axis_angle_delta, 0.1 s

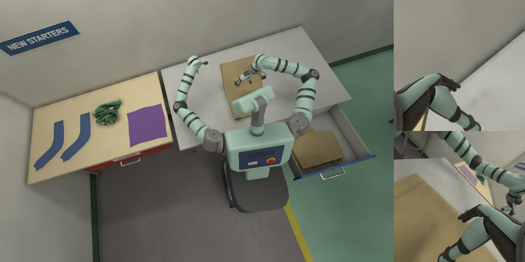R 531 -35 892, 1 -3 -100, 1 100 -3, 77, tips 13 -6 104, 18 82 106, 3 85 105. L 754 267 888, 10 -4 -99, -96 -26 -8, 78, tips 13 6 105, 18 -83 106, 3 -85 105. Base. Camera -198 225 1986, 38 8 -92, -13 -98 -14

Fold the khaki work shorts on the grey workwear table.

right position: 1.0 -2.1 -0.1; rotation: 0.08 0.03 -1.00 6.0; gripper: 7.0; thumb: 0.0 0.9 0.2; index: 0.0 0.1 0.0; middle: 0.0 -0.2 0.0
left position: -0.1 -1.5 0.0; rotation: 0.13 0.26 -0.96 2.6; gripper: 6.9; thumb: 0.0 -0.8 0.1; index: 0.0 0.1 0.0; middle: 0.0 0.3 0.0
base: 0.0 0.0 0.0
